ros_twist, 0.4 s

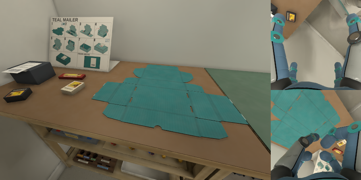R 418 -49 308, 0 10 -99, 0 99 10, 6, tips 0 0 123, 19 0 91, 0 20 91, -19 0 91. L 277 407 374, 0 0 -100, 0 -100 0, 126, tips 0 73 123, 73 0 123, 0 -73 123, -73 0 123. Base. Head 13 34. Camera 163 19 257, 81 18 -56, 22 -98 0

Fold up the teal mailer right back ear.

right_twist: {linear: {x: 0.143, y: -0.130, z: -0.187}, angular: {x: 0.21, y: 0.01, z: -0.01}}
right_gripper: {position: 0.006}
right_thumb: {thumb_x: 0.000, thumb_y: 0.000, thumb_z: 0.000}
right_index: {index_x: 0.000, index_y: 0.000, index_z: 0.000}
right_middle: {middle_x: 0.000, middle_y: 0.000, middle_z: 0.000}
right_ring: {ring_x: 0.000, ring_y: 0.000, ring_z: 0.000}
left_twist: {linear: {x: 0.000, y: 0.000, z: 0.000}, angular: {x: 0.00, y: 0.00, z: 0.00}}
left_gripper: {position: 0.126}
left_thumb: {thumb_x: 0.000, thumb_y: 0.000, thumb_z: 0.000}
left_index: {index_x: 0.000, index_y: 0.000, index_z: 0.000}
left_middle: {middle_x: 0.000, middle_y: 0.000, middle_z: 0.000}
left_ring: {ring_x: 0.000, ring_y: 0.000, ring_z: 0.000}
cmd_vel: {linear: {x: 0.000, y: 0.000}, angular: {z: 0.000}}
head: {pan: 0.00, tilt: 0.00}
